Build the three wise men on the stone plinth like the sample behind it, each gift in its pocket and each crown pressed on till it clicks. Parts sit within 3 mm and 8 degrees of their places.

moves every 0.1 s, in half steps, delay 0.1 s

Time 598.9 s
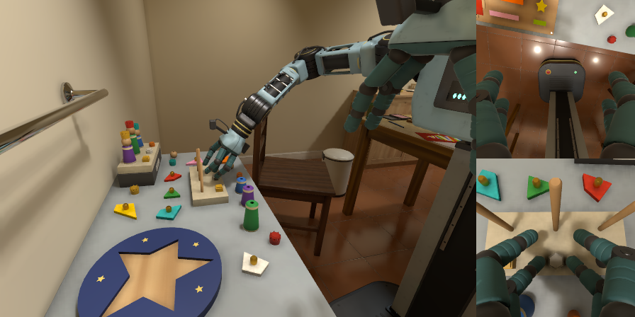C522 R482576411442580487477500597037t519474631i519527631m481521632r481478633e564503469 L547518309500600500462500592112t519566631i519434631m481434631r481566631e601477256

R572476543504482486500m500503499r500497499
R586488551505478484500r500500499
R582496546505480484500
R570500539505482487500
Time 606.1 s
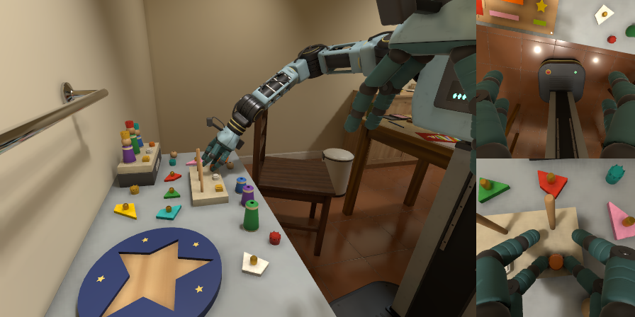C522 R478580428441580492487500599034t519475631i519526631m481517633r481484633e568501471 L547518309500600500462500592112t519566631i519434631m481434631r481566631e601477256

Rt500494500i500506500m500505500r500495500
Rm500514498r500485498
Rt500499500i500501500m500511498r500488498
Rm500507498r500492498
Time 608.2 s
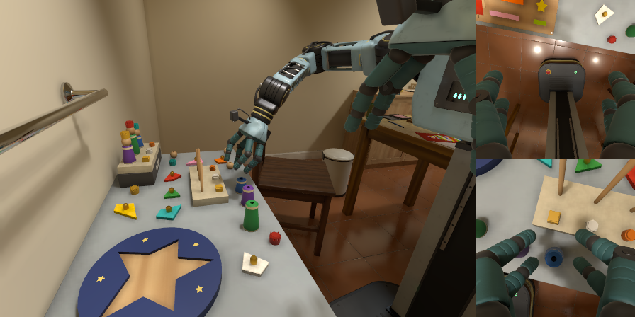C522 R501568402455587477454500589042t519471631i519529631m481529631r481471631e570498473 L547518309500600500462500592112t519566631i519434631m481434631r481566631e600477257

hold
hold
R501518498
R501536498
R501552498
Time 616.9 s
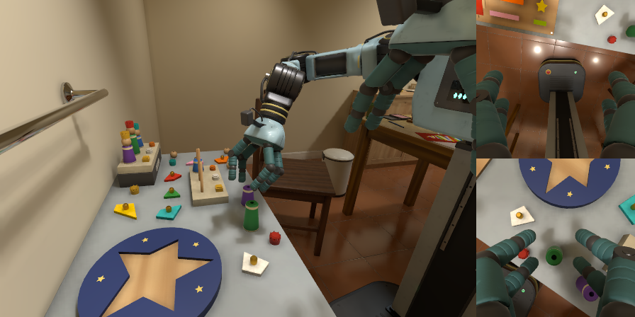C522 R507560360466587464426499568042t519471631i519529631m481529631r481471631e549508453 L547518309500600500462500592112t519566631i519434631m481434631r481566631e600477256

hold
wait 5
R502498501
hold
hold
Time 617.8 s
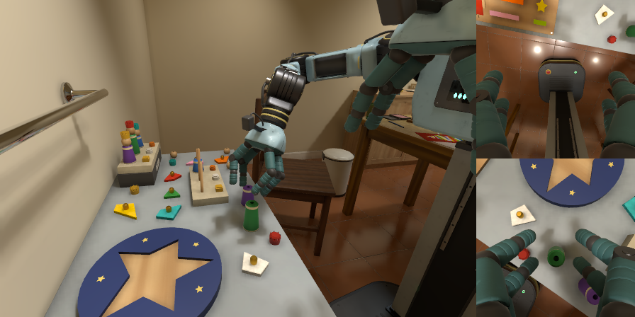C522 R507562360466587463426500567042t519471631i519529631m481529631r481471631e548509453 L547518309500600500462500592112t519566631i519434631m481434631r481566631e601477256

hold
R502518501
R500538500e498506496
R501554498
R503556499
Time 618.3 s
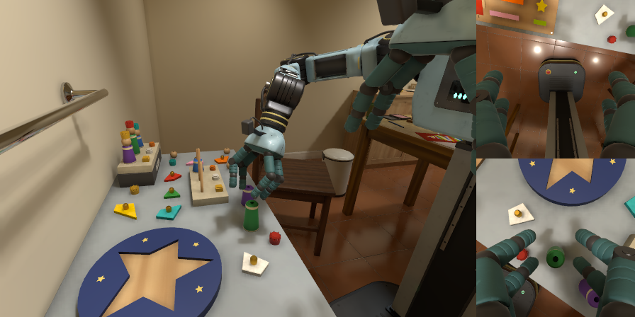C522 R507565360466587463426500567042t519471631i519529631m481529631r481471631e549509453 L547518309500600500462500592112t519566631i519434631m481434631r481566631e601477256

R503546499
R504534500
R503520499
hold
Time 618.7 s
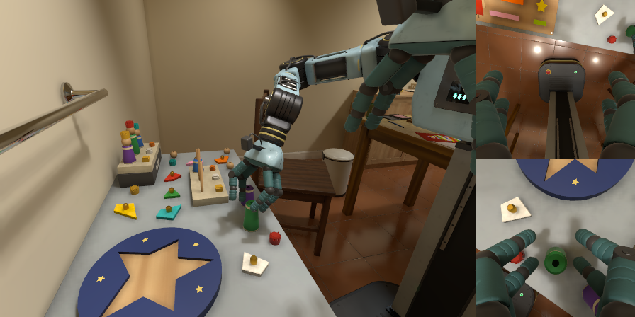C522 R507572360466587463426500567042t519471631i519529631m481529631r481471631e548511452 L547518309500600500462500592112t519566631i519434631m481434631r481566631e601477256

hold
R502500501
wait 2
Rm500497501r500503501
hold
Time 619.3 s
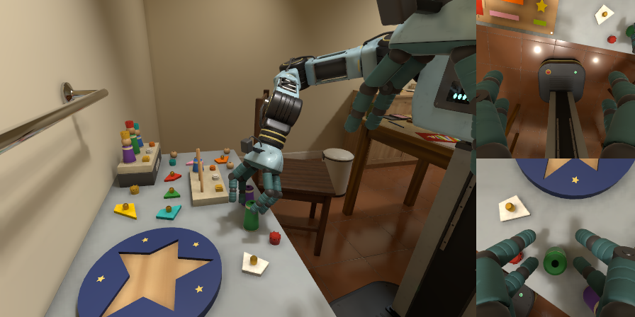C522 R507573360466587463426500567042t519471631i519529631m481529631r481471631e548512452 L547518309500600500462500592112t519566631i519434631m481434631r481566631e601477256

hold
Rm500497501r500503501
hold
Rm500497501r500503501
Rm500497501
Rm500497501r500503501
Rm500496500r500504500
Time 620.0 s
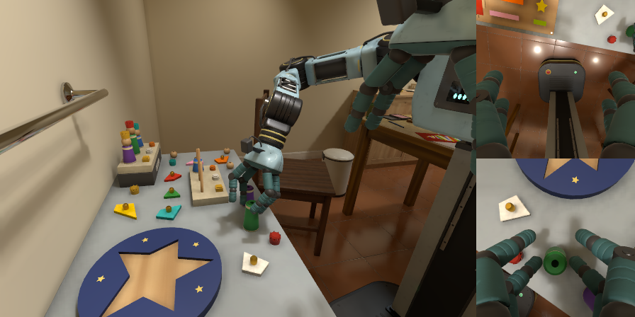C522 R507573360466587463426500567042t519471631i519529631m481524633r481476633e548512452 L547518309500600500462500592112t519566631i519434631m481434631r481566631e601477256

Rm500495500r500504500
Rm500495500r500505500
Rm500494499
Rr500505499
hold
R503484499
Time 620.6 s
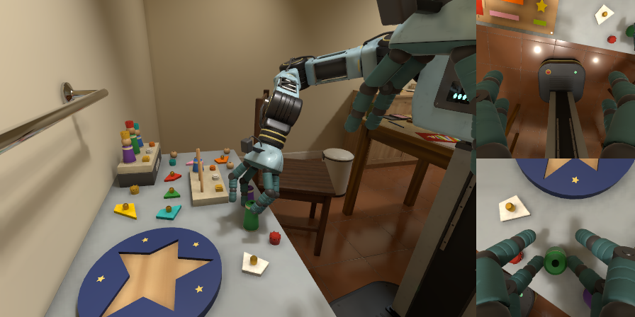C522 R507573360466587463426500567042t519471631i519529631m481521634r481478634e548512452 L547518309500600500462500592112t519566631i519434631m481434631r481566631e601477256

R503460499
R496426507
R487398518
R471382537
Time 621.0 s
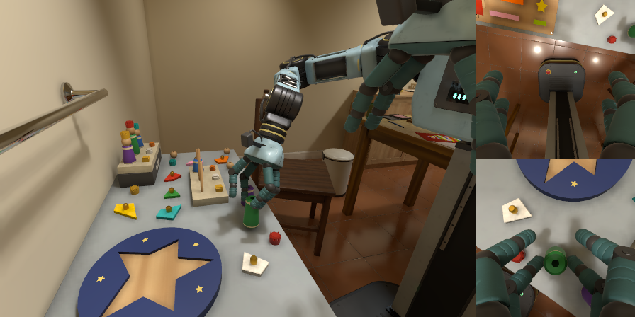C522 R507569360466587463426500568042t519471631i519529631m481521634r481478633e549510453 L547518309500600500462500592112t519566631i519434631m481434631r481566631e601477256

R459382554
R446394572
R436406585
R429420593
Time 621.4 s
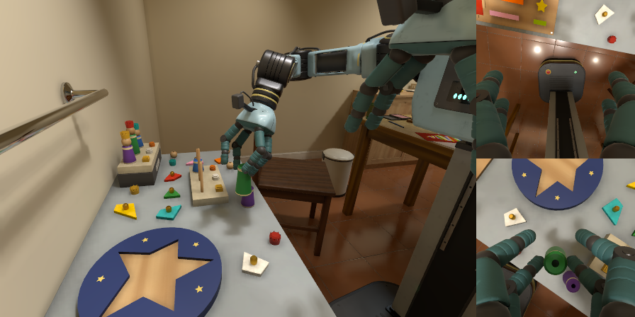C522 R501551368466587463426500567042t519471631i519529631m481521634r481478633e551504457 L547518309500600500462500592112t519566631i519434631m481434631r481566631e601477256

R423432599
R420446604
R418456607
R416468611e508488510
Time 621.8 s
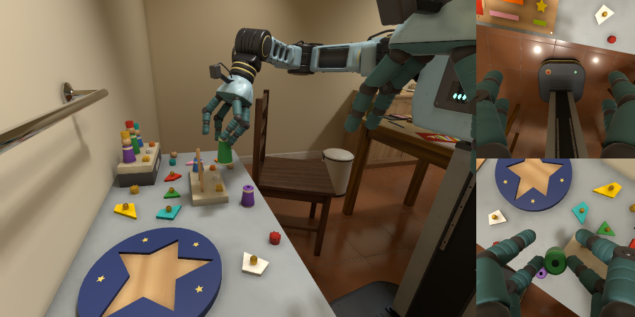C522 R489539383466587463426500567042t519471631i519529631m481521634r481478633e556500462 L547518309500600500462500592112t519566631i519434631m481434631r481566631e601477256

R415482612e502490504
R425496600
R443510578
R464520549
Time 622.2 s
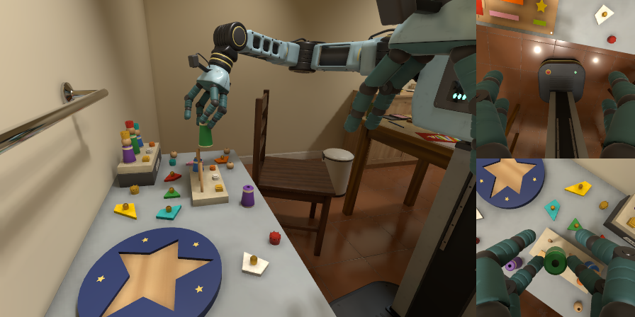C522 R476536400467587463426500567042t519471631i519529631m481521634r481478633e557499463 L547518309500600500462500592112t519566631i519434631m481434631r481566631e601477256

R483522525
R494518510
hold
hold
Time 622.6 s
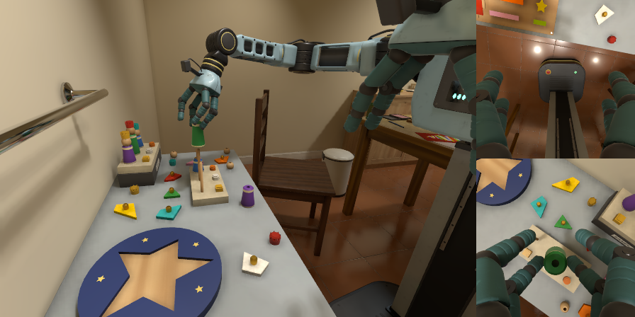C522 R471539407466587463426500567042t519471631i519529631m481521634r481478633e557499463 L547518309500600500462500592112t519566631i519434631m481434631r481566631e601477256

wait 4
R504498498
hold
R504498498
hold
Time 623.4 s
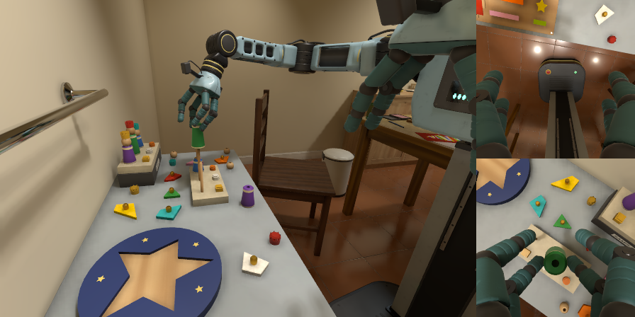C522 R471540407466587463426500567042t519471631i519529631m481521634r481478633e557499463 L547518309500600500462500592112t519566631i519434631m481434631r481566631e601477256

hold
R503506499
R501514498
R503524499
R503532499
R503548499
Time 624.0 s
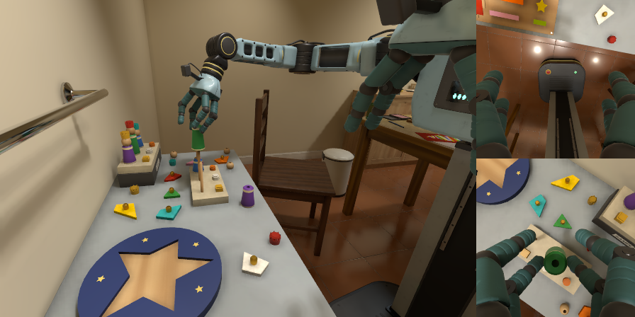C522 R471542407466587463426500567042t519471631i519529631m481521634r481478633e557500463 L547518309500600500462500592112t519566631i519434631m481434631r481566631e601477256

R503566499
R503578499
R503586499
R503586499
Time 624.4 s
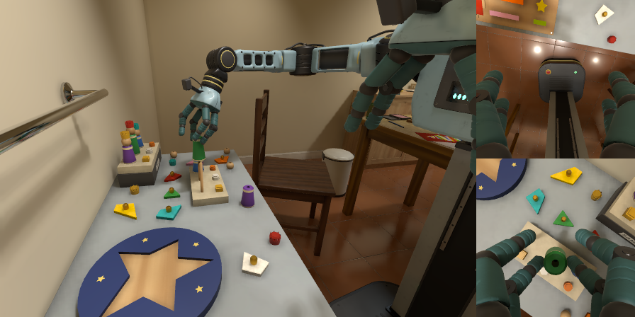C522 R470551407466587463426500567042t519471631i519529631m481521634r481478633e557502463 L547518309500600500462500592112t519566631i519434631m481434631r481566631e601477256

R504584500
R504566500
R504544498
hold
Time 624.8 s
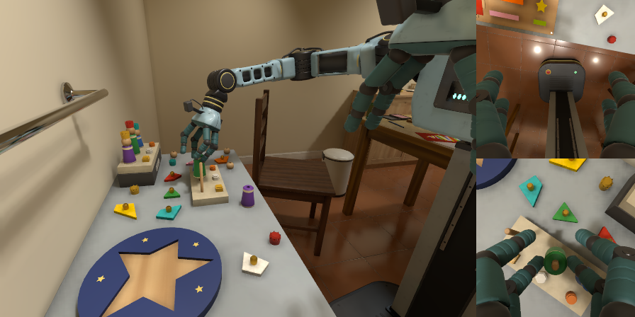C522 R471565407466587463426500567042t519471631i519529631m481521633r481478633e556505462 L547518309500600500462500592112t519566631i519434631m481434631r481566631e601477256

R503506499
hold
hold
hold
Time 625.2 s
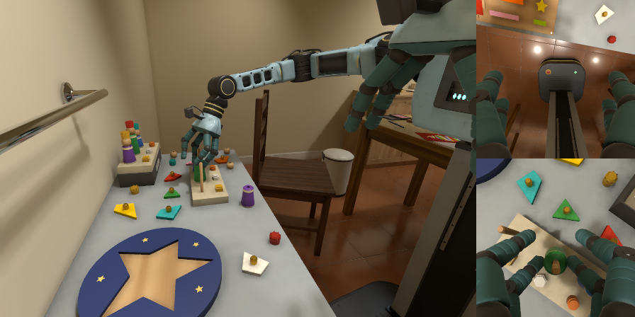C522 R471567407466587463426500567042t519471631i519529631m481521633r481478633e556506462 L547518309500600500462500592112t519566631i519434631m481434631r481566631e601477256

Rm500497499r500502499
R503498499m500501500r500501500
Rt500498500i500502500m500502500r500498500
R503494499t500495500i500505500m500504500r500496500
R503472499t500498500i500502500
R503444499t500502500i500499500m500505499r500494499
R503414499i500497500m500508498r500493498
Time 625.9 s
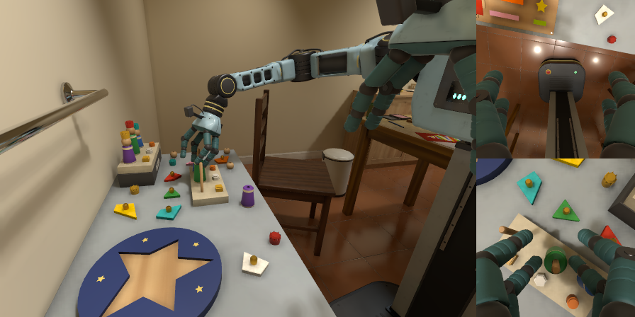C522 R471566407466587463426500567048t519468631i519532631m481525634r481475633e556505462 L547518309500600500462500592112t519566631i519434631m481434631r481566631e601477256

R505394496m500506498r500495498
R519406488500494500500m500503499r500498499
R538430476500488500500m500500499r500500499
R567462458500478500500
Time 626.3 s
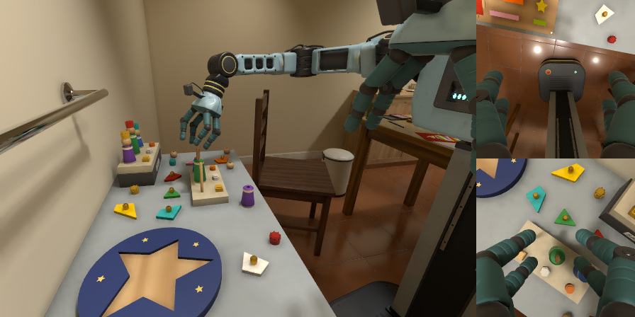C522 R472551406466587463425499567043t519471631i519530631m481530632r481470632e557502463 L547518309500600500462500592112t519566631i519434631m481434631r481566631e601477256

R590488442500470500500r500501500
R608508431498464499500r500501500
R614522428498462499500
R614534428499460497500
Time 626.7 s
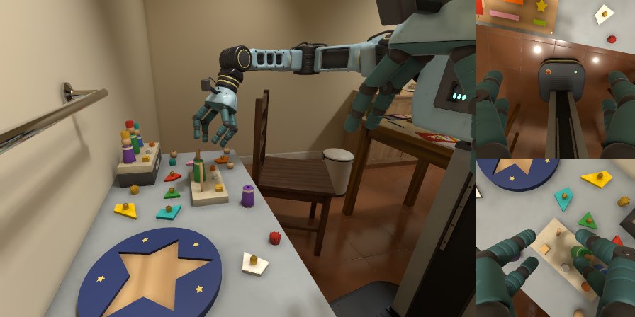C522 R483549399471587459418499557042t519471631i519530631m481529631r481471631e561501466 L547518309500600500462500592112t519566631i519434631m481434631r481566631e601477256

R611548431499462497500
R599560438499466497500
R585568446498472499500
R559564463498480499500
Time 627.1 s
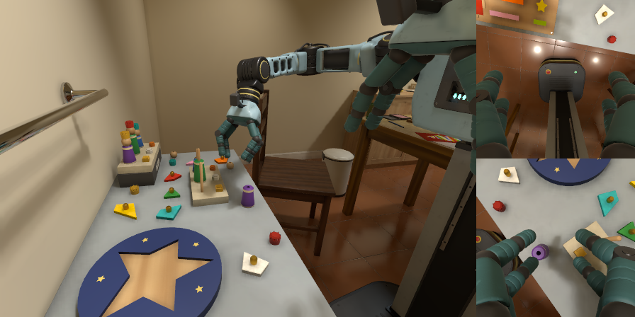C522 R502557387481587454407500537042t519471631i519530631m481529631r481471631e563501468 L547518309500600500462500592112t519566631i519434631m481434631r481566631e601477257

R537552477500488500500
R518532490
R509516496
hold
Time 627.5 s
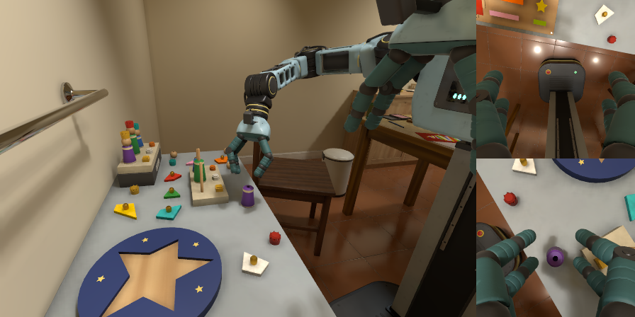C522 R507565383484587453405500531042t519471631i519530631m481529631r481471631e563503468 L547518309500600500462500592112t519566631i519434631m481434631r481566631e600477257

hold
hold
R501518498e493500496
R500536500e489502491
R500550500
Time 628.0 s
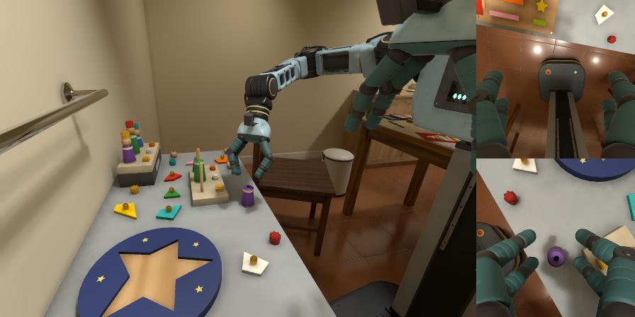C522 R508566383485587453405500530042t519471631i519530631m481529631r481471631e563503468 L547518309500600500462500592112t519566631i519434631m481434631r481566631e601477257

R502552501
R503544499
R503534499
R503520499
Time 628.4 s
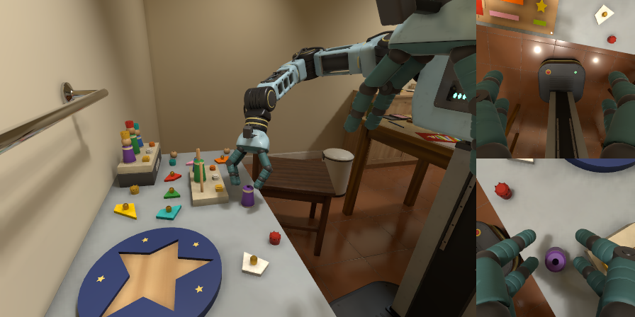C522 R507574383485587452405500530042t519471631i519530631m481529631r481471631e561504467 L547518309500600500462500592112t519566631i519434631m481434631r481566631e600477256

R503510499
hold
hold
hold
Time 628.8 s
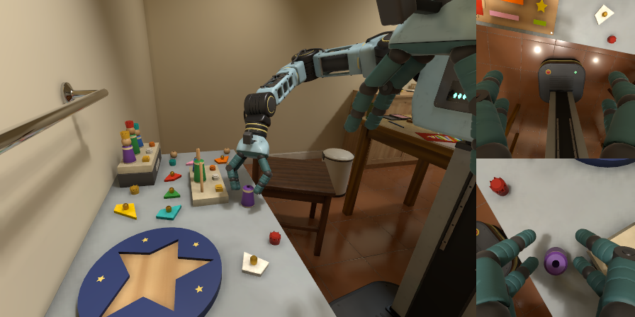C522 R507577383485587452405500530042t519471631i519530631m481529631r481471631e561505466 L547518309500600500462500592112t519566631i519434631m481434631r481566631e601477256

Rm500495500r500505500
Rm500497501r500503501
hold
Rm500497501r500503501
hold
Rm500497501r500503501
Rm500497501r500503501
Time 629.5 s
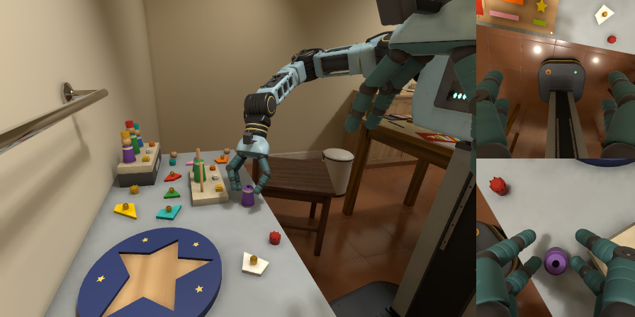C522 R507577383485587453405500530042t519471631i519530631m481525632r481476632e561505466 L547518309500600500462500592112t519566631i519434631m481434631r481566631e600477256

Rm500497501r500503501
Rm500496500r500504500
Rm500495500r500505500
Rm500495499r500506499
Rm500494499r500506499
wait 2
R503474499m500495499
R500446500
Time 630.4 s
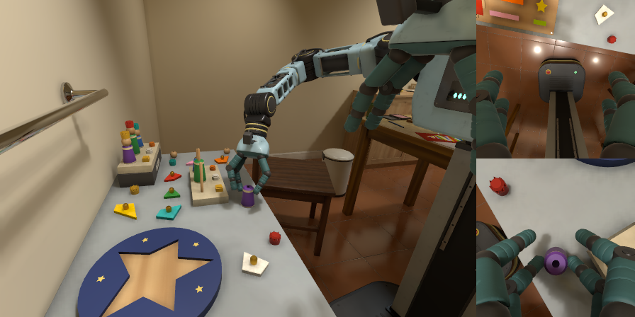C522 R507576383485587453405500530042t519471631i519530631m481521633r481479634e561505466 L547518309500600500462500592112t519566631i519434631m481434631r481566631e600477256

R492412502500498500500
R479390504
R459382506500496500500
R440386511500494500500
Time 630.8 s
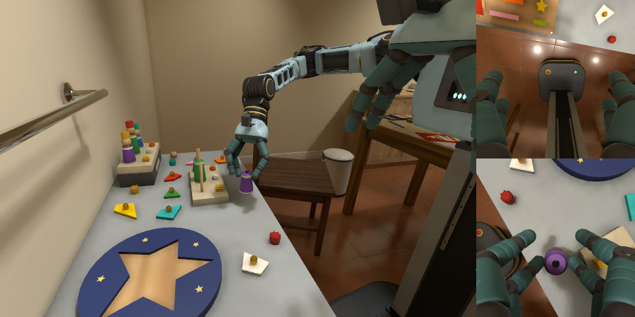C522 R505564383485587453405500530042t519471631i519530631m481522633r481479634e562502467 L547518309500600500462500592112t519566631i519434631m481434631r481566631e600477256

R419398515500492500500
R404412518500492500500
R390432521500492500500
R387454522500492500500
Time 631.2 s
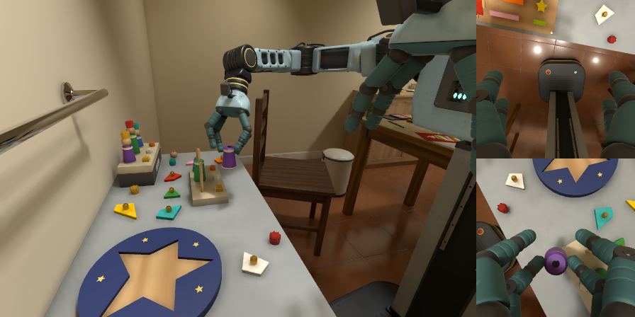C522 R492548386487587452403500526042t519471631i519530631m481522633r481479634e558501464 L547518309500600500462500592112t519566631i519434631m481434631r481566631e600477256

R405478519499492502500
R430498512
R461512507
R482518503
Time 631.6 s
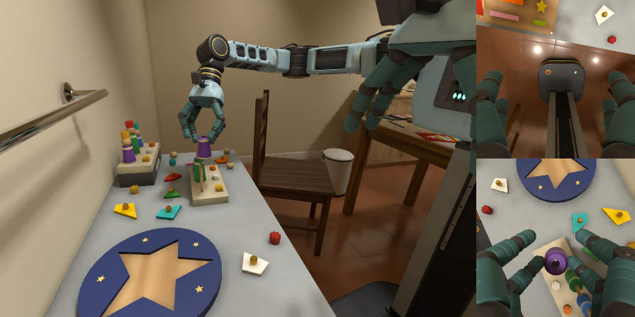C522 R478544389490586451402501522042t519471631i519530631m481522633r481479634e550503456 L546518309500600500462500592112t519566631i519434631m481434631r481566631e601477256

R495514501502500501500
R500508500
hold
hold
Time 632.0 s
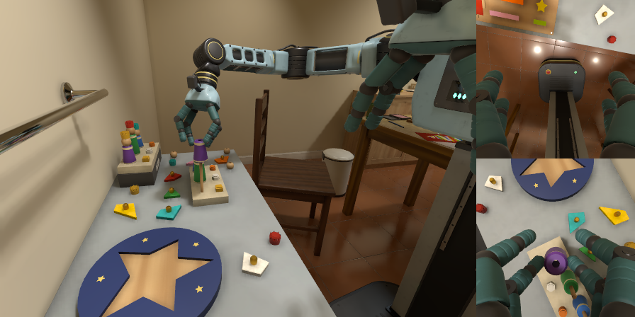C522 R476546389489587451402500522042t519471631i519530631m481522633r481479634e548503454 L547518309500600500462500592112t519566631i519434631m481434631r481566631e601477256

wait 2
R503506499
R503514499
R503524499
R503534499e498506496
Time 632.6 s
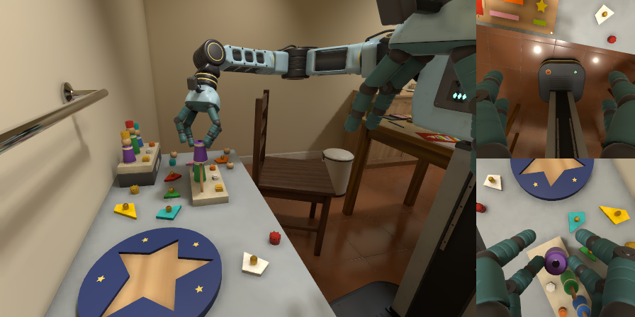C522 R476548389489587451402500522042t519471631i519530631m481522633r481479634e549504454 L547518309500600500462500592112t519566631i519434631m481434631r481566631e601477256

R503556499e501508498
R503582499
R503600499
R503604499
